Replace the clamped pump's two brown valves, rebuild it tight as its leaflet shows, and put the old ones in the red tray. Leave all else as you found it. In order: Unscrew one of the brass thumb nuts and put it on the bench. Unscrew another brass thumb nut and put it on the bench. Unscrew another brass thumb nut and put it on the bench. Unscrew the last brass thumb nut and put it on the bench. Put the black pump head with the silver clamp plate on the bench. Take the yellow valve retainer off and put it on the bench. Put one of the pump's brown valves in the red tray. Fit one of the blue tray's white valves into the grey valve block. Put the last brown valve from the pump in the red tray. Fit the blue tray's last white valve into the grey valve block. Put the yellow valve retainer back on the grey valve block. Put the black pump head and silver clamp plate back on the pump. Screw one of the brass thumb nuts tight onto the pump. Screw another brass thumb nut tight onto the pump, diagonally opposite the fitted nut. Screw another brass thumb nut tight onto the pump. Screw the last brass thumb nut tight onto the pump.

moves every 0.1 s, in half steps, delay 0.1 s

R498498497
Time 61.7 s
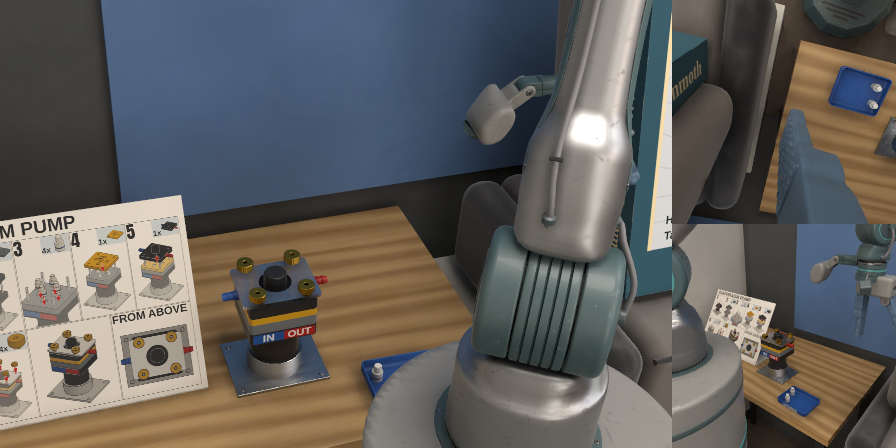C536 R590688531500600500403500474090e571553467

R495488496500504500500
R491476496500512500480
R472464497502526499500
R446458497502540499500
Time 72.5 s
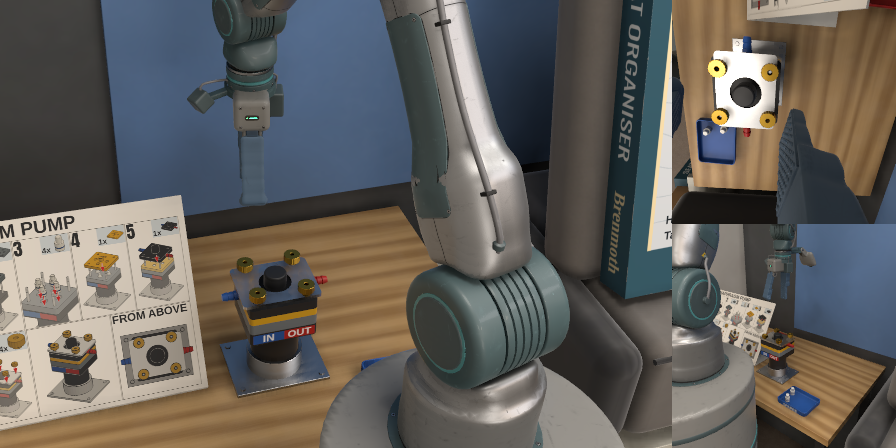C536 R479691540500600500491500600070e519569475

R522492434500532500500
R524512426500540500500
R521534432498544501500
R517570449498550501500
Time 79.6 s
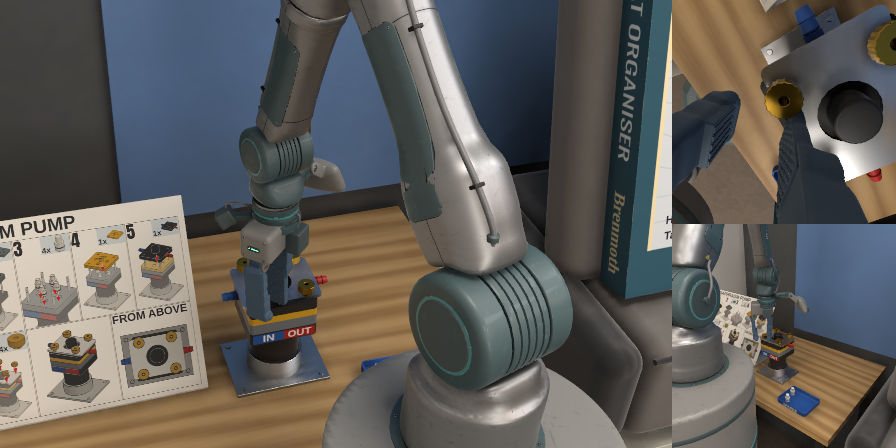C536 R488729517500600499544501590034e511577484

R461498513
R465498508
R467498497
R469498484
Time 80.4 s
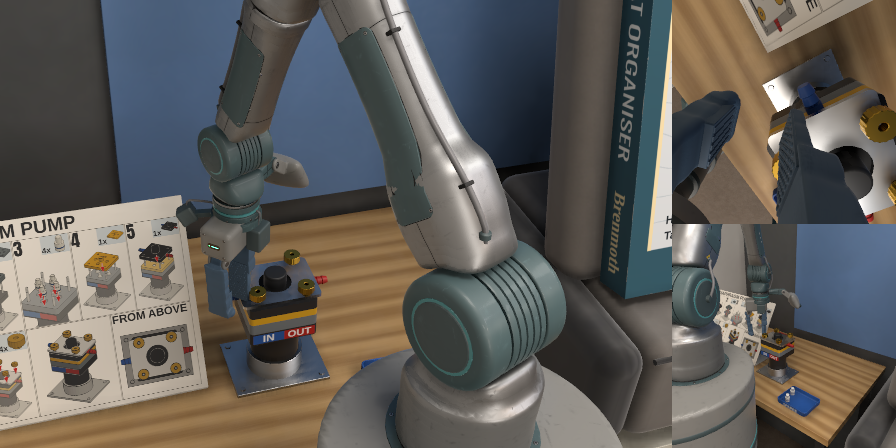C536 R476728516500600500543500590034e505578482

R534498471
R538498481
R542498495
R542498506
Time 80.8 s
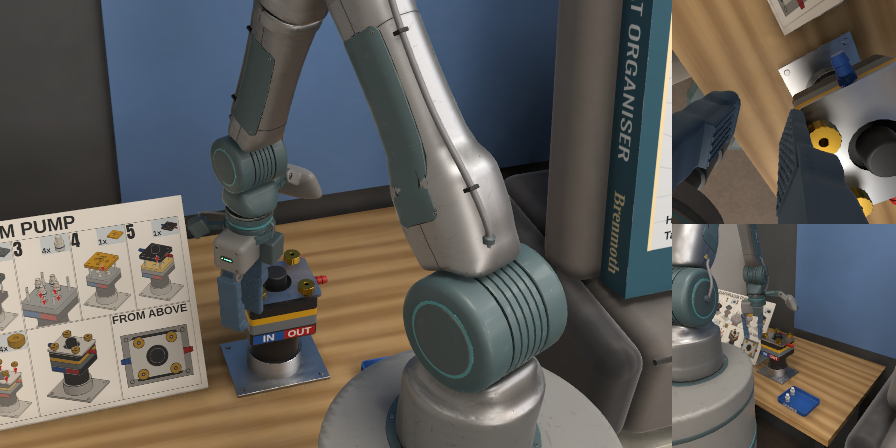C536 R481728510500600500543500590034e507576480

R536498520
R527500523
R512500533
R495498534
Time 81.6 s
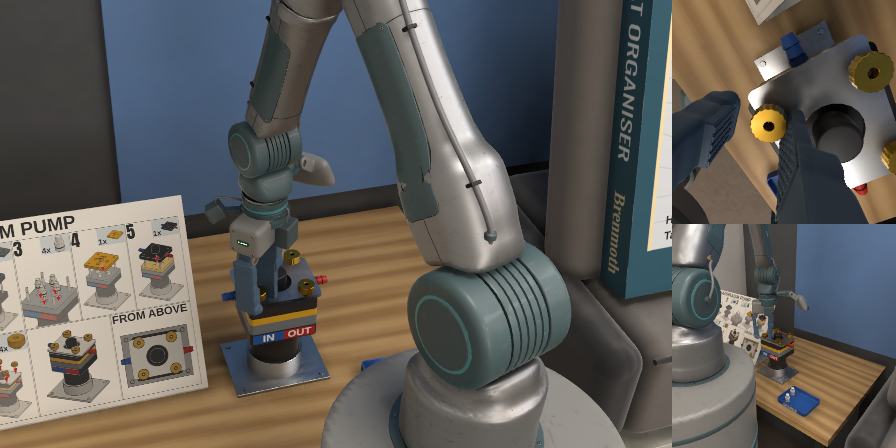C536 R484728519500600500544500590034e509578484

R469496496
R471496485
R480498468
R494498457
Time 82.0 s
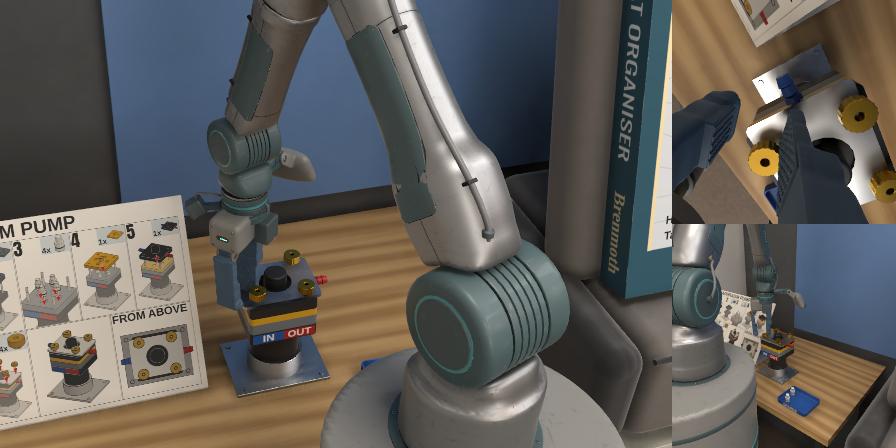C536 R477728520500600500543500590034e506579484

R512498456
R526498462
R532498475
R534500483
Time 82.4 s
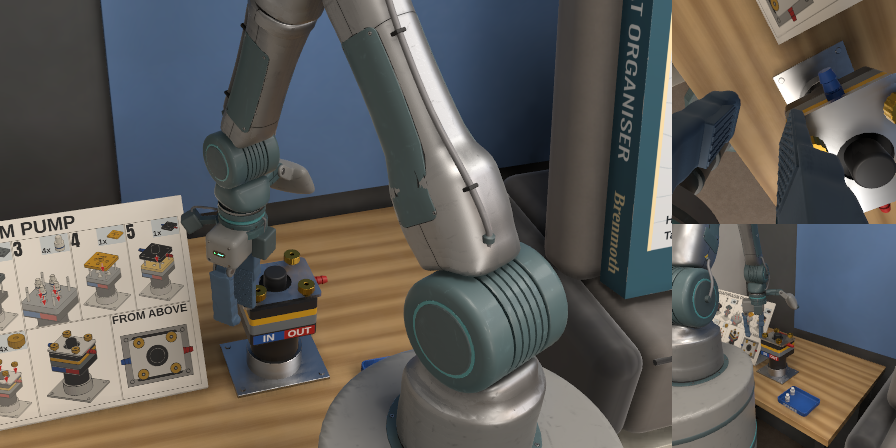C536 R478728511500600500543500590034e506577480

R539500494
R540498507
R535498518
R527498523
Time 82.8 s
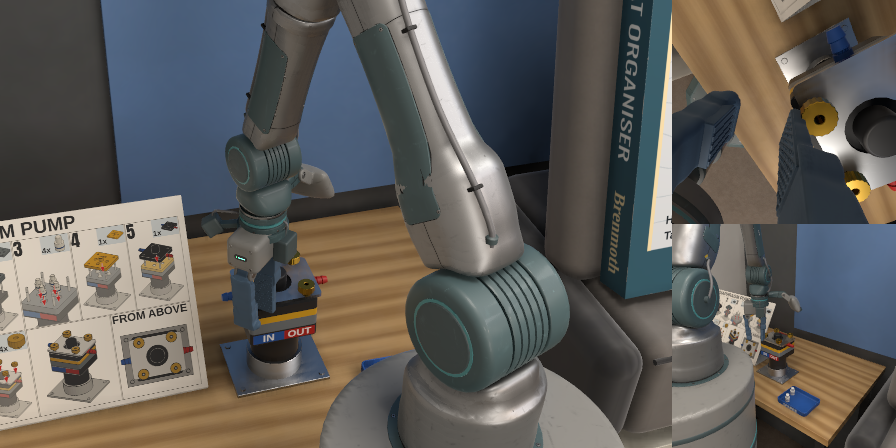C536 R487728511500600499543501590034e510576481

R511498531
R494498532
R478498526
R467498519
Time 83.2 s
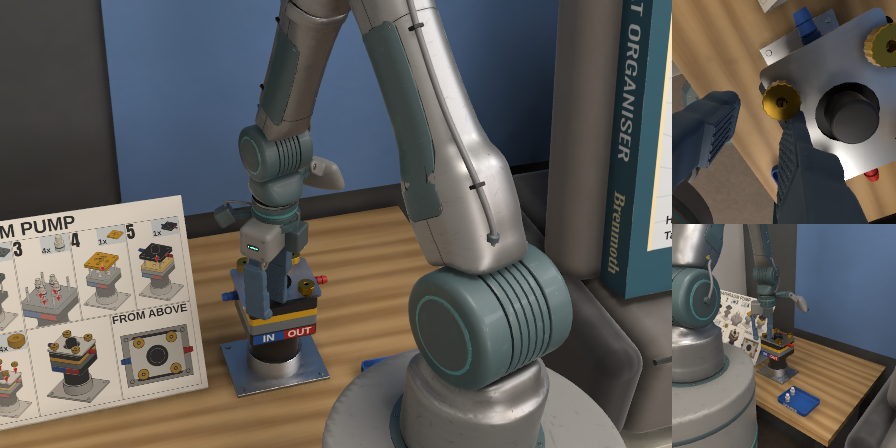C536 R488728517500600499544501590034e511576483

R479496508
R494498502500500500485
R504498500
R504498500501500502500
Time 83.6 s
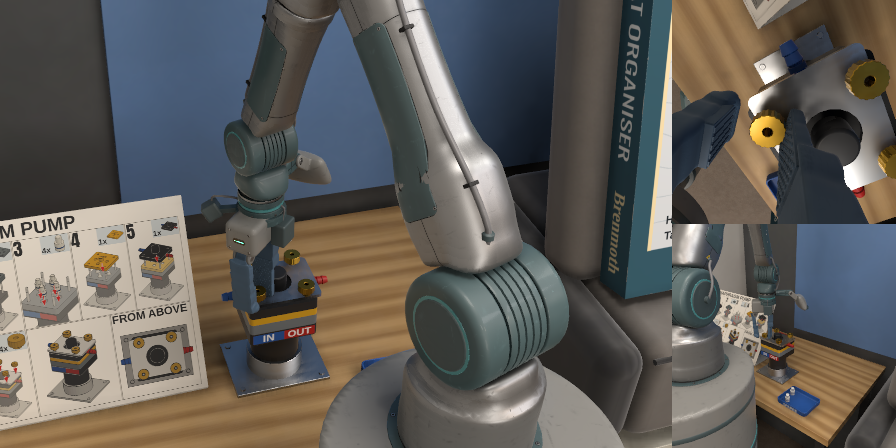C536 R484728519500600499544500590031e509578484

hold
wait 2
R502496499
R502492499
R502488499
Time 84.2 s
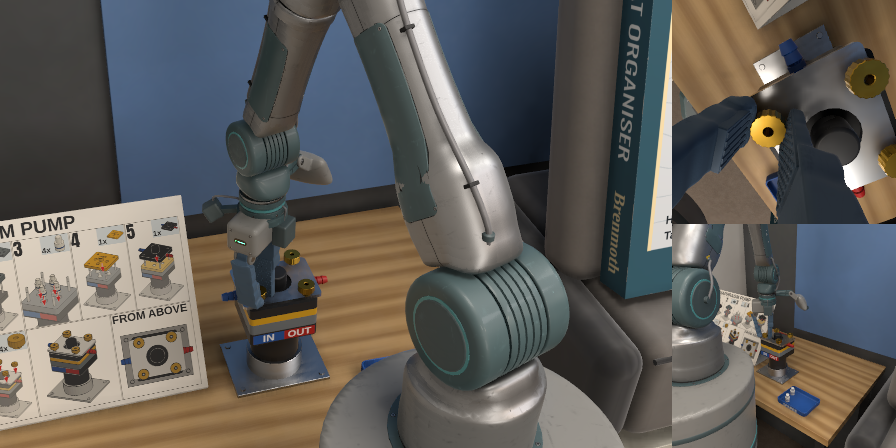C536 R484728519500600500544500590022e509578484

R503488498
R503490498
hold
hold
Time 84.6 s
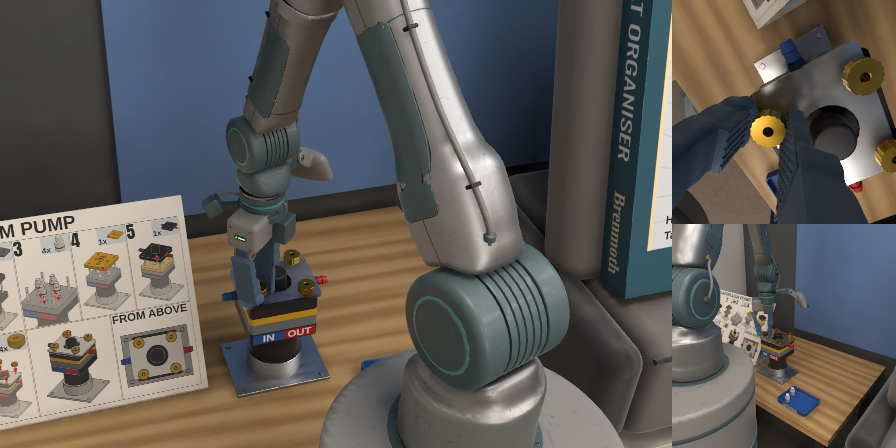C536 R484726519500600500544500590022e510577483

hold
R502482499500498500500
R503466501500494500500
R501460509500490500500
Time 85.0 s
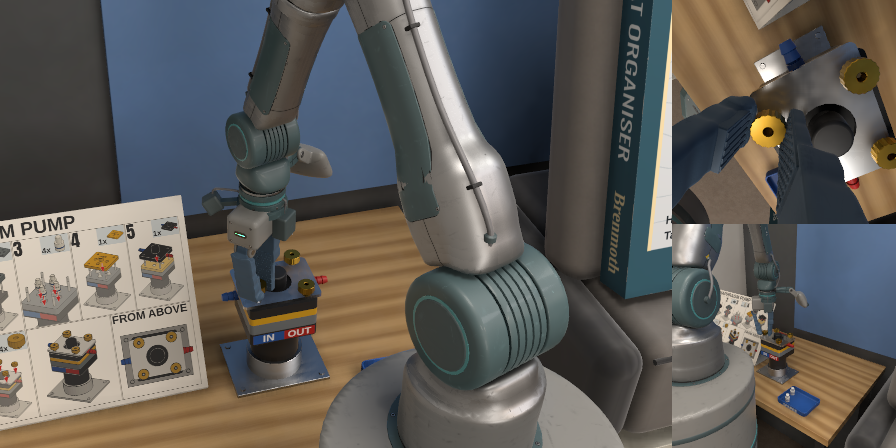C536 R484724519500600500542500591022e511576482

R500462526500486500500
R497470559500482500500
R492480588500478500500
R491490608500476500500
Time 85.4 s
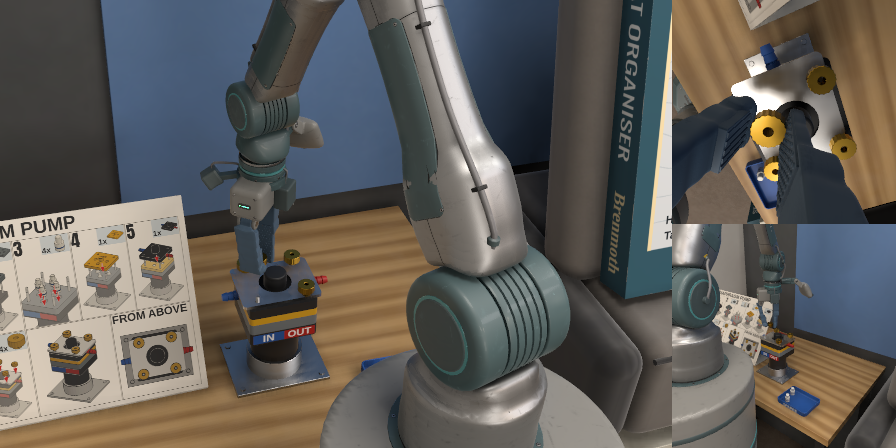C536 R483717528500600500531501595022e514574481

R489500616502474499500
R491518612503470501500
R492542602503468501500
R492572581503466501500
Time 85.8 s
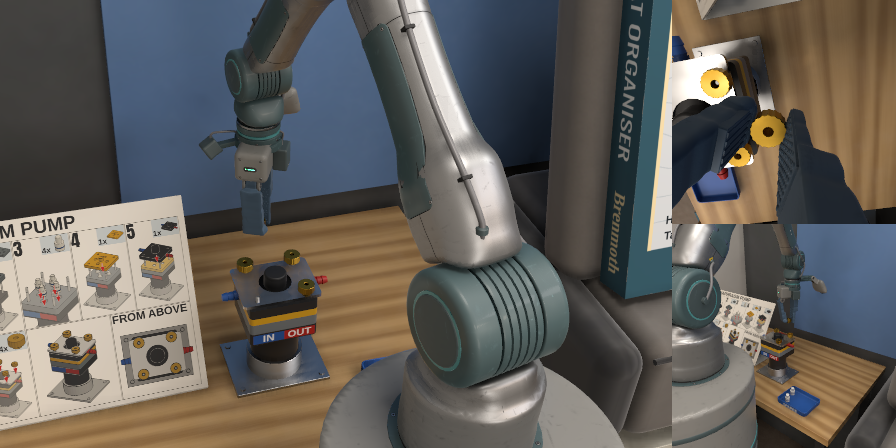C536 R481720552500600499511501599022e513583493

R494596558503468501500
R496610531504470502500
R499616513504472502500
R501618502503472501500
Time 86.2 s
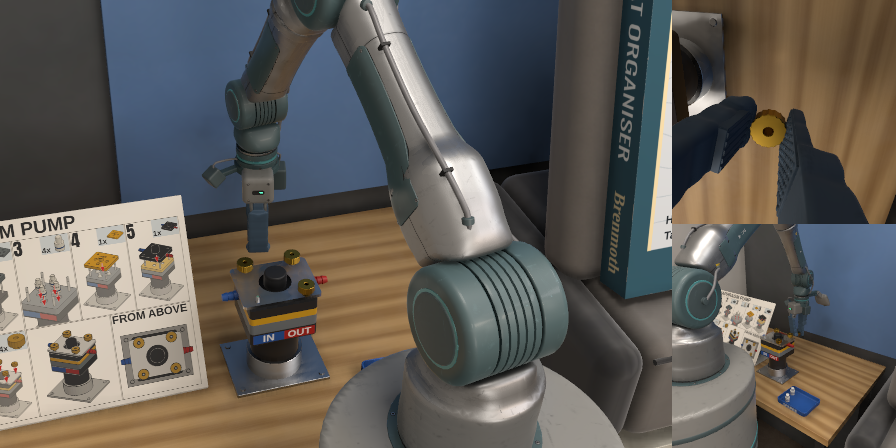C536 R480741564500600499487501599022e508600507

R501614497501474502500
R500598496501478502500
R501578497501484502500
R502554496501490502500
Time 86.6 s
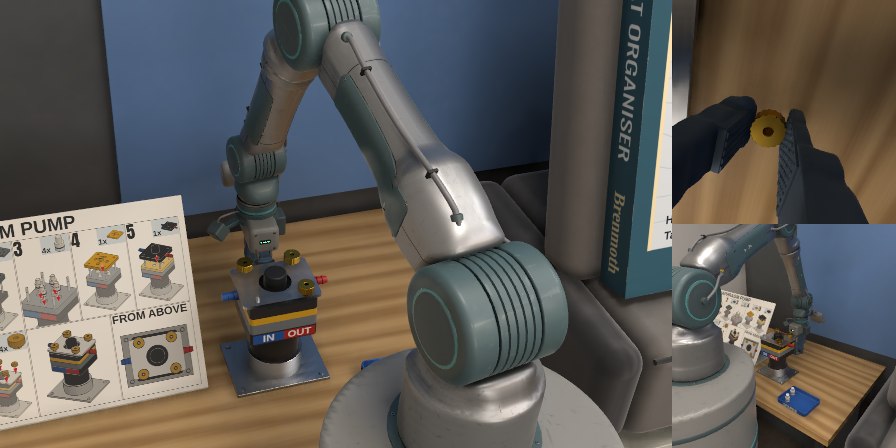C536 R479764564500600499470501595022e504618516

R502534496
R501516497
R502508499
R502502499
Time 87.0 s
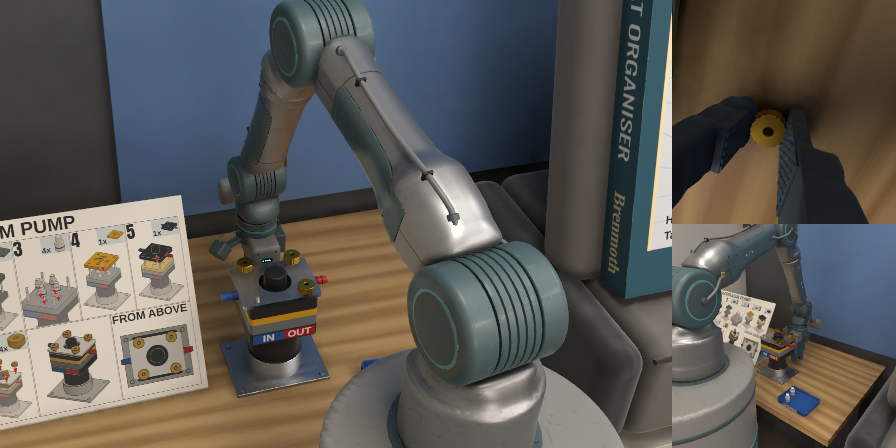C536 R479771564500600499467500594022e503625518

hold
hold
R502498499500500500510
R502496499500500500509
hold
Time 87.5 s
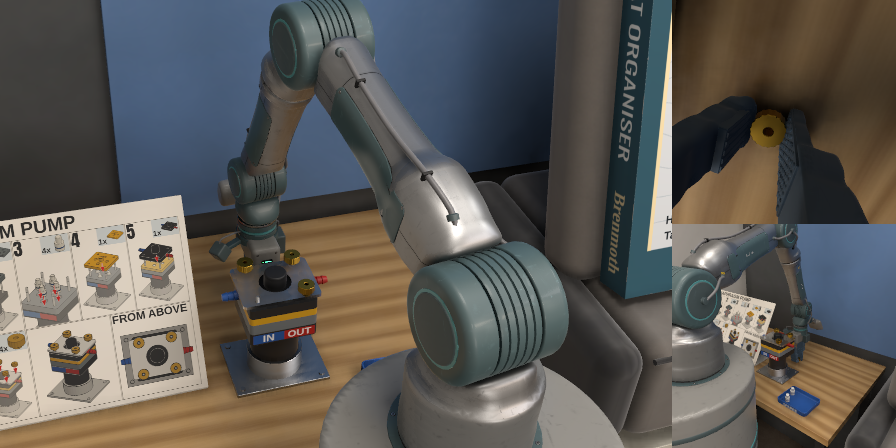C536 R479772564500600499467501594022e503625518

hold
R502498496
hold
R502498499
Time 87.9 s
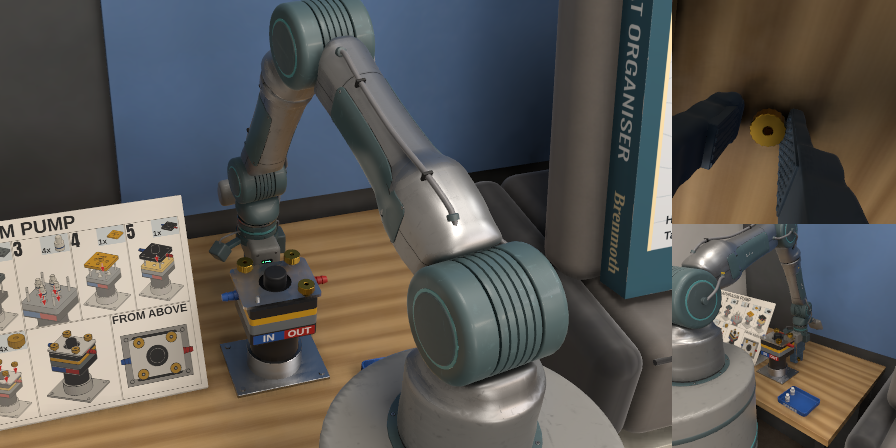C536 R480772563500600499467501594031e503625518

R501496502
R501488502
R500474500
R502454499502506499500
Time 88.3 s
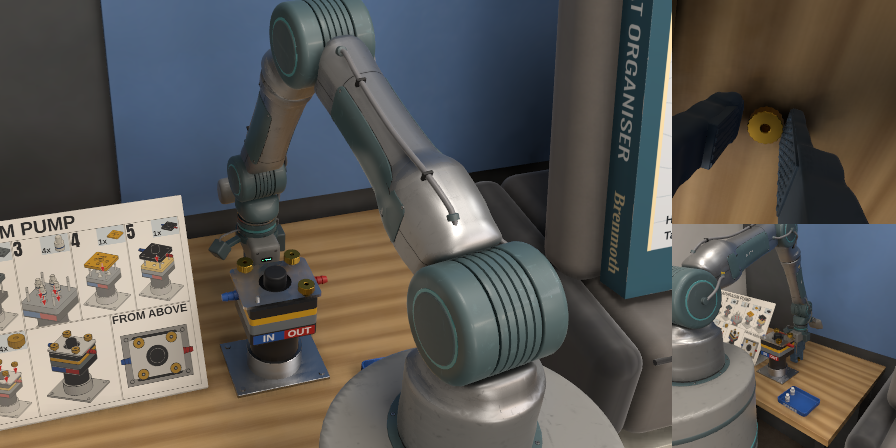C536 R479770564500600499467501594031e503625518

R503434498500514500500
R503410498500520500500
R502390499500526500500
R502378496500530500500
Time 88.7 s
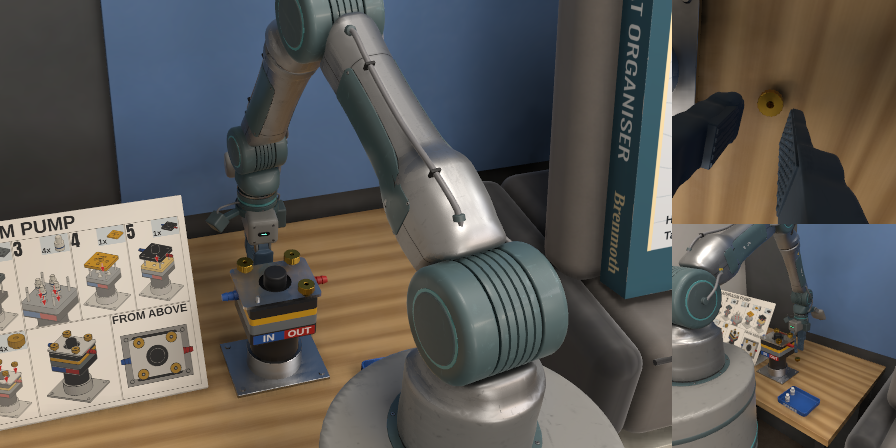C536 R479755564500600500478500598031e505614514

R505376492500532500500
R511380484500534500500
R520384468497536499500
R534400445497538499500
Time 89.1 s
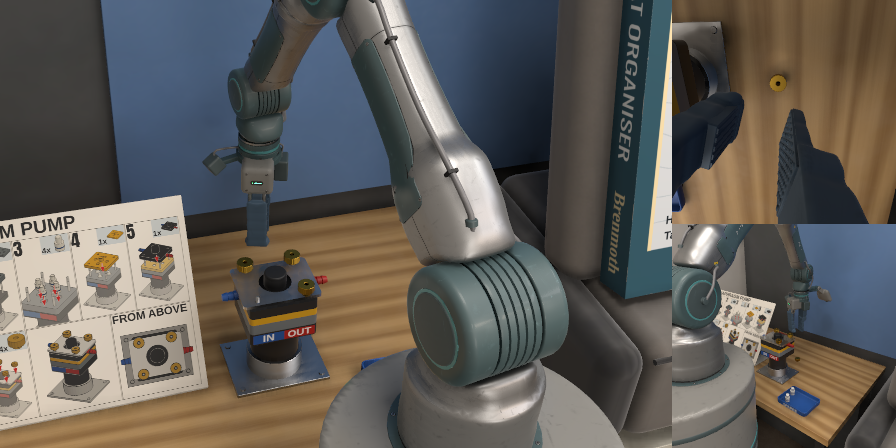C536 R481729562499600501502499600031e510596505

R547424422499540498500
R558454406499538498500
R563480398497534499500
R563498398497530499500
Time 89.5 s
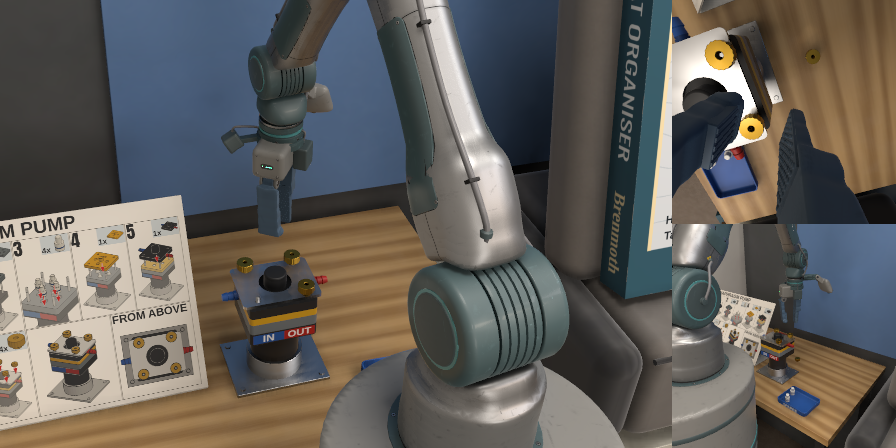C536 R491715545500600501530499595031e518579490

R557508404499528498500
R544514424499524498500
R530518450497518499500
R515514476497510499500
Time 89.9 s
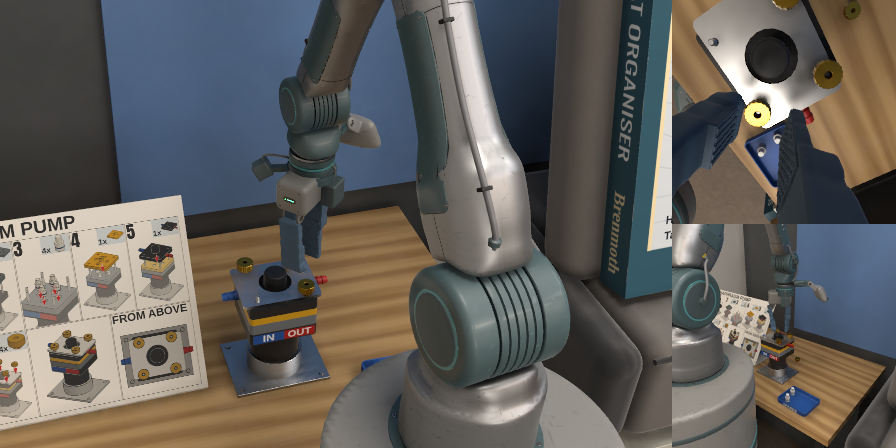C536 R501717528500600501549500587031e523571482

R505506490
hold
R502498496500500500500
hold
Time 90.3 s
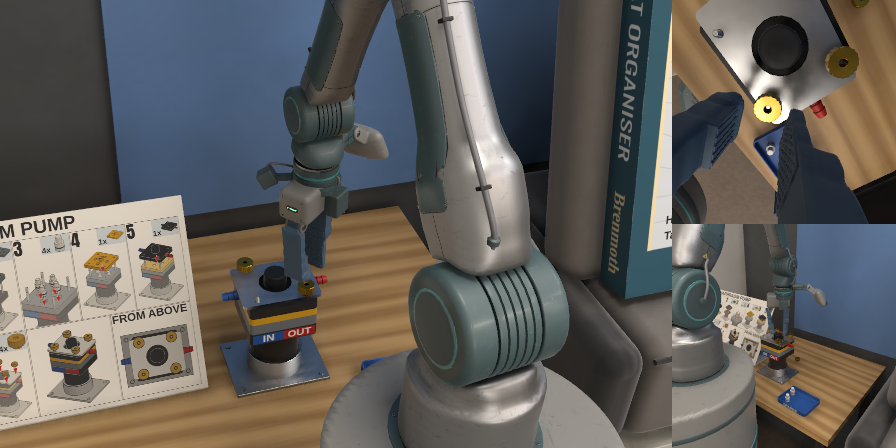C536 R502719526500600500551500586031e523571482

hold
R502510499
R502524499
R501532497
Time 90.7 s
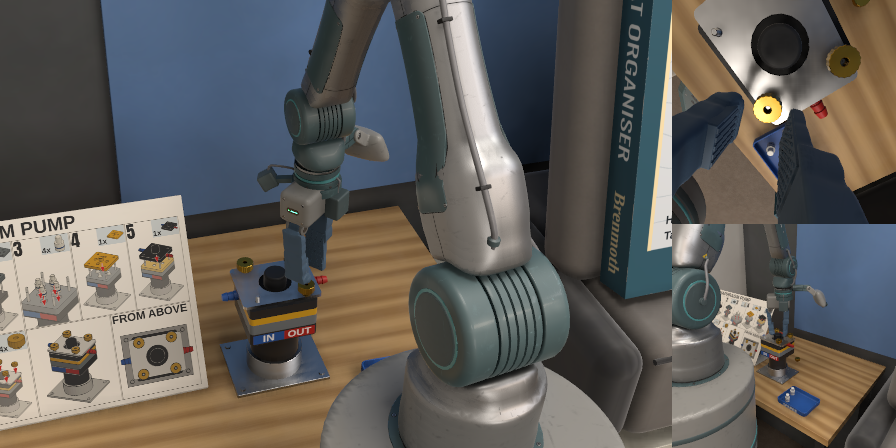C536 R502721526500600500551500586031e523572483

R501532497
R501530497
R501524497500500500481
R500512496
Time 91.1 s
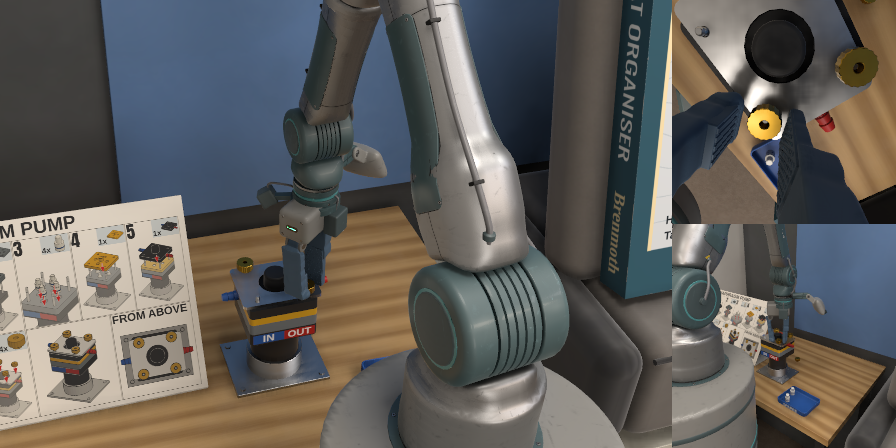C536 R502728526500600500551500586031e520576488

R498502494
R501498497503500501500
hold
R502498499
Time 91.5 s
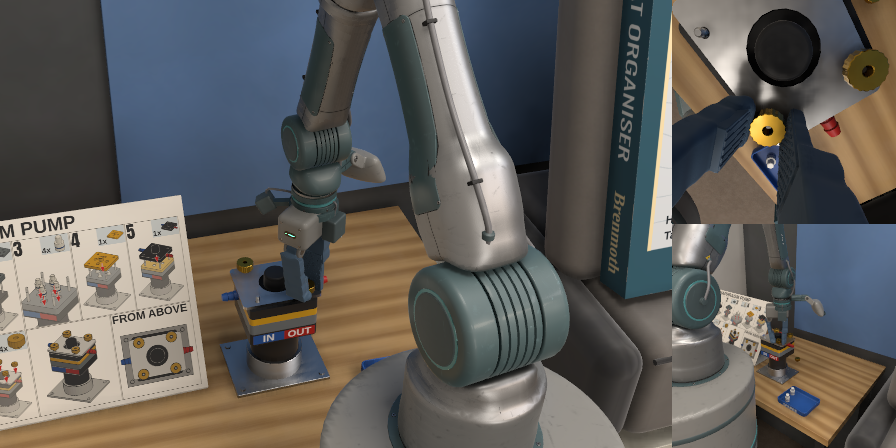C536 R502729525500600500551500586023e519577489

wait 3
R498498501500470500500
R496498500500438500500
R493498500500416500500
R492498498500406500500
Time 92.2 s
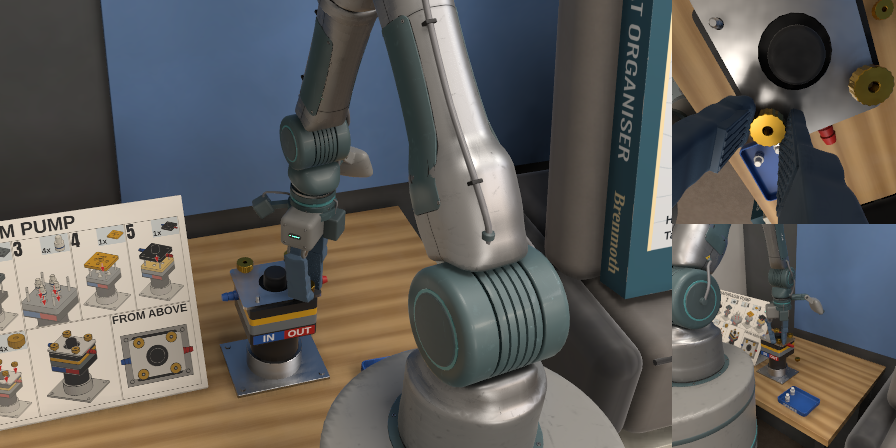C536 R501729525500600500531500595023e519577489

R491498496498402501500
R492498495498400501500
R493498493498400501500
R494498490498402501500
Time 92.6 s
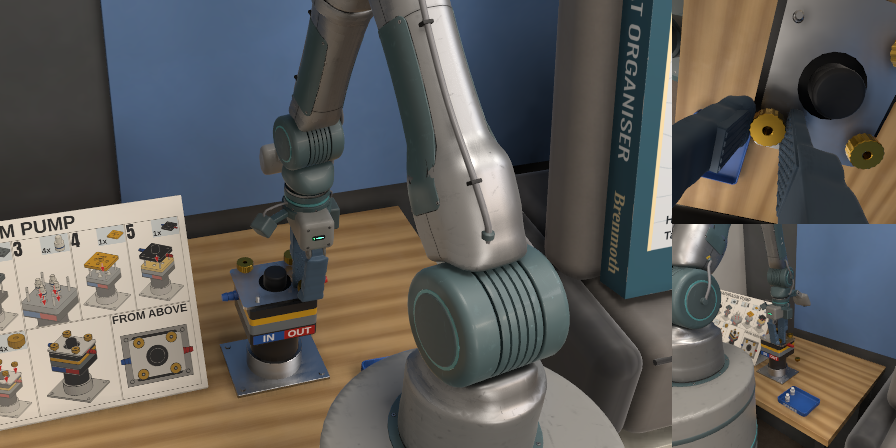C536 R499729525500600501460500592023e518577489

R496498491498412501500
R496498491498428501510
R498496494498458501500
R498496497
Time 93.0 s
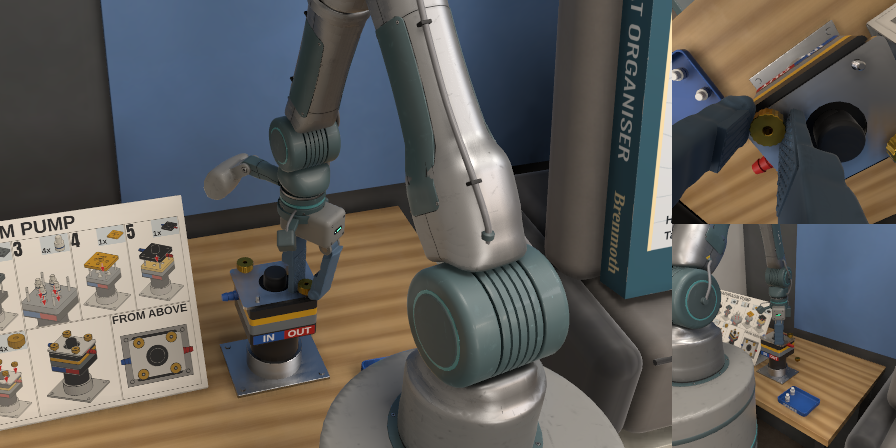C536 R498729524500600501413500549023e517577488

R501496497
R502498496
R499498484500500500500
R498498468
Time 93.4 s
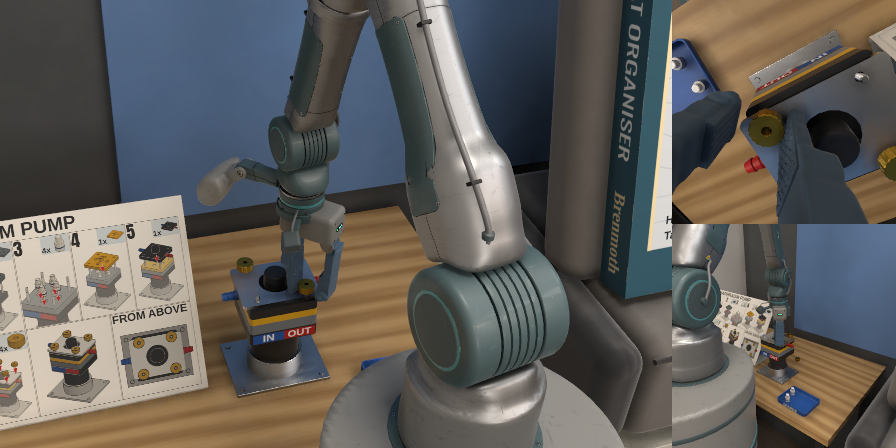C536 R497729524500600500410500543033e517577487

R504498462
R514498463
R532498468
R545498481
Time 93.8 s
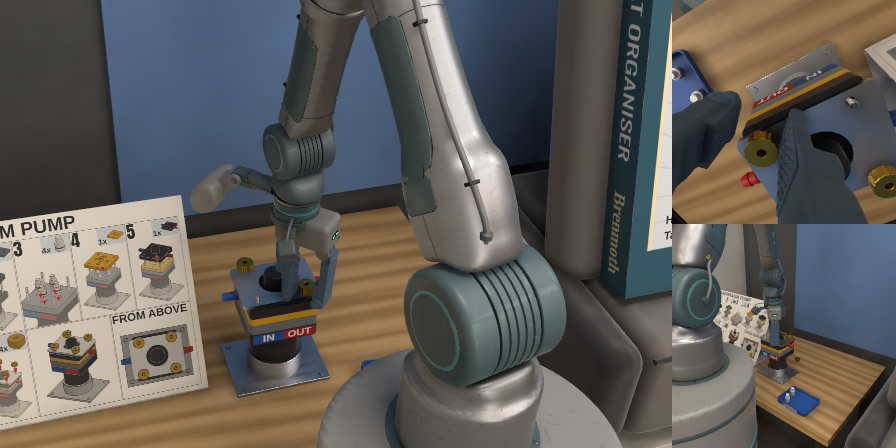C536 R496729517499600501409499542033e517575485

R544498505
R537498524
R526500529
R516498532
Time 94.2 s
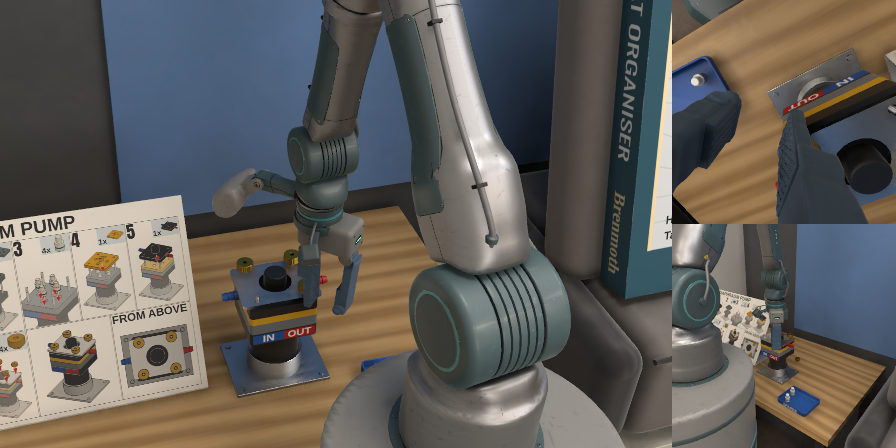C536 R505729517500600500410500543033e520575486

R505498537
R494498542
R480498536
R476498522
